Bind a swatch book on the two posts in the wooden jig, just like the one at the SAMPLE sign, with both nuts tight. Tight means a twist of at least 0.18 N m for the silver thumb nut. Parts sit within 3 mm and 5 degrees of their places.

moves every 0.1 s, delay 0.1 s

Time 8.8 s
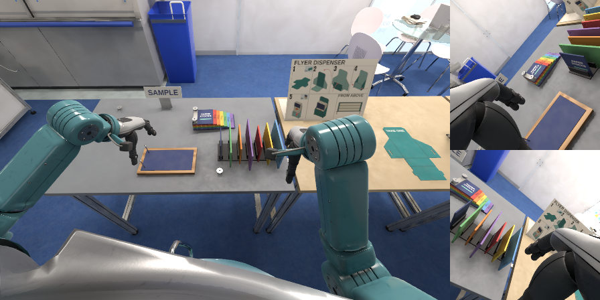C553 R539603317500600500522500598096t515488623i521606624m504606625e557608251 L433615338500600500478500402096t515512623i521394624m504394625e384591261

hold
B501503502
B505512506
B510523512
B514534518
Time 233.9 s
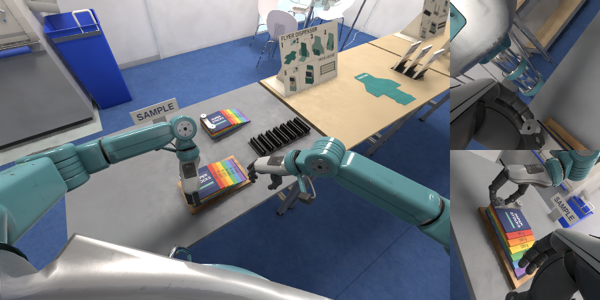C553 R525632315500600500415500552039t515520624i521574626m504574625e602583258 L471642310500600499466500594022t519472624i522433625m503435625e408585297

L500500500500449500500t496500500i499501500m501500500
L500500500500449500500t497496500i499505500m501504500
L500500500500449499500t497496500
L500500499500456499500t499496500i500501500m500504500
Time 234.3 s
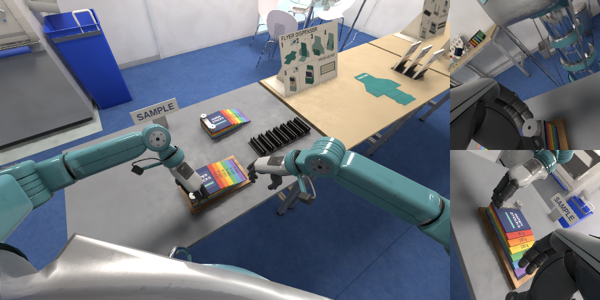C553 R525632315499600500415500552039t515520624i521574626m504574625e602583258 L471642310499600500412499547024t516473624i521433625m504434625e393585285

L500500499501467499500t500499500i500502499m500499500
L500500500501480499500t502488497i500509498m500503499
Lt503478492i499516495m500506497
Lt504473490i499519494m500508497
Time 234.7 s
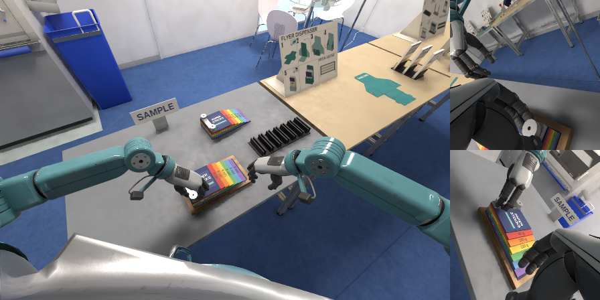C553 R525632315499600500415500552039t515520624i521574626m504574625e602583258 L471642310500600500400500499021t515471624i521434625m504436625e385583277

L500499501500500500500t503482494i499514495m500504498
L501499501t503481494i499516495
Lt503480493m501504499
Lt503476491i498518493m501505498
L500500500500501500500t504474490i498519493
L500500500500503500500
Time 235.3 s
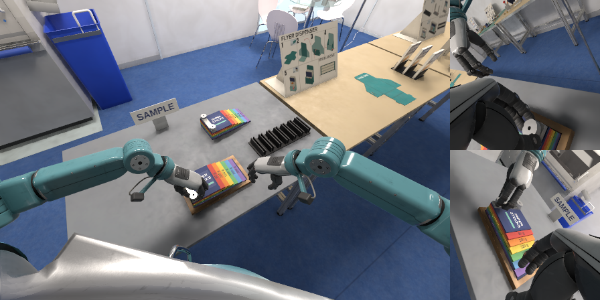C553 R525632315500600500415500552039t515520624i521574626m504574625e602583258 L471642310501600500400501498018t515469624i522436625m504438624e385583277

L500500500500506500500
L500500500500510500500
L501499500500514500500
L501499500500517500500
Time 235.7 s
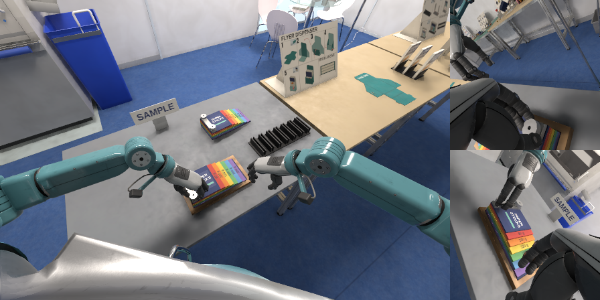C553 R525632315500600500415500552039t515520624i521574626m504574625e602583258 L471642310501600500400501509017t517469624i522436625m504438624e386583278

L500500500500518500500
L500500499500519500500
L500499499500519501500t498475490
L500499499500519501500
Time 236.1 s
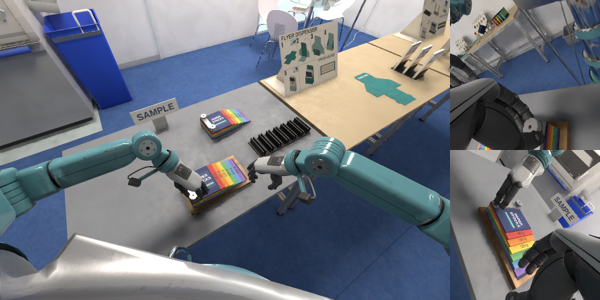C553 R525632315500600500415500552039t515520624i521574626m504574625e602583258 L471642310501600500406501535016t521469624i522435625m504439624e390584282

L500500499500516500500t495475490
L500500499500511500500
L500499500500507500500
L500499501500506500500
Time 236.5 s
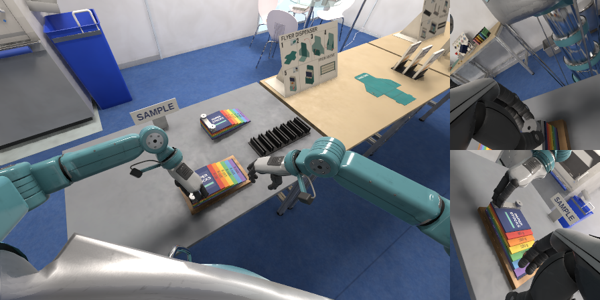C553 R525632315500600500415500552039t515520624i521574626m504574625e602583258 L471642310501600500415501552017t520468624i521436625m504438624e394585286

L500500501500507500500t494476490
L501500500500507500500
L501499500500510501500
L501499500500515501500
